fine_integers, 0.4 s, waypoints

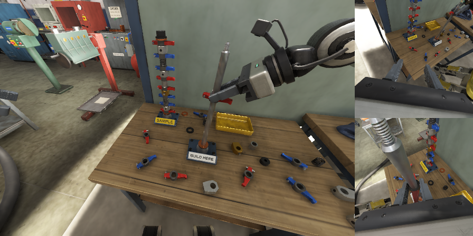R 411 -107 279, 35 68 -64, 89 -45 0, 28. L 337 372 304, 44 -63 -64, -82 -57 0, 56. Base. Head 0 42. Camera 124 0 447, 75 0 -66, 0 -100 0
41063,-10685,27850,-21337,-13105,-9997,2814,33699,37238,30370,22506,-11770,10476,5624,0,0,0,0,7269

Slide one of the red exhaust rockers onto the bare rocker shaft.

41148,-10810,14890,-19769,-14801,-9309,78,33692,37244,30374,22508,-11771,10475,5624,0,3,2,0,7248
